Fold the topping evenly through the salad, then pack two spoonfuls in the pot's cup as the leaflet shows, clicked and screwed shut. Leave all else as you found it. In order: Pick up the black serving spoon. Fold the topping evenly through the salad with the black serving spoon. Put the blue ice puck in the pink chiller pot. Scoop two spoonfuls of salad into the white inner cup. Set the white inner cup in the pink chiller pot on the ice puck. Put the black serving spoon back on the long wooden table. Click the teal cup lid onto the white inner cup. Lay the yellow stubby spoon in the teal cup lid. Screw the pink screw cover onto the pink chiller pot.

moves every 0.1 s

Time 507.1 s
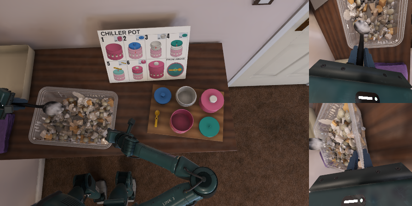C574 R450743285448577537581558494016e542676234 L366704309518596522461527412019e302677243

L524494522475473515500e567470551
L522505519479477511500e561482537
L518518512486485505500e540492521
L513527504493493499500
L510532499498498495500
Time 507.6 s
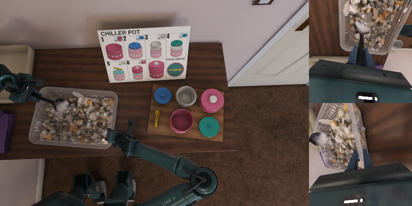C574 R450743285448577537581558494016e542676234 L376712316504600496488496401019e328669260

L509533496499499493500
L508530496498500488500
L506527495497500483500
L507528494496500479500
L507527494496500477500
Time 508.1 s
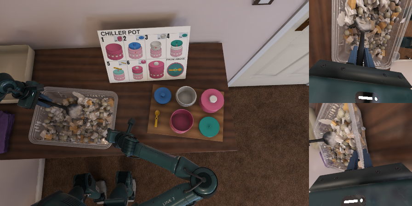C574 R450743285448577537581558494016e542676234 L380727313532594491487495401019e321682258

L506522495497501476500
L504518495498501474500
L500511497499501474500
L498505498499501476500
L499497499499501479500
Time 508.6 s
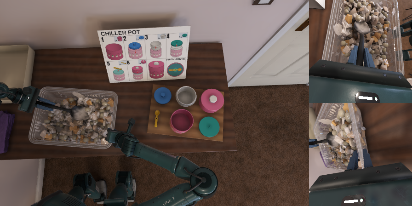C574 R450743285448577537581558494016e542676233 L380734312569571487483499401019e313697250

L499489499500501483500
L500478498508503494500
L502469497519506507500
L506463492528508517500
L509463487533509523500
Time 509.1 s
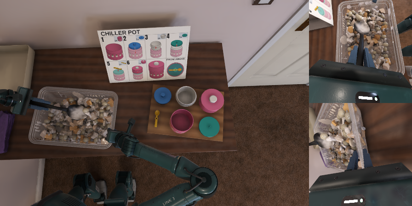C574 R450743285448577537581558494016e542676234 L382719309563577503471527408019e307693247

L512468483534509524500
L513475480531508522500
L512482482524507517500
L508488486516505511500
L505494492509503506500
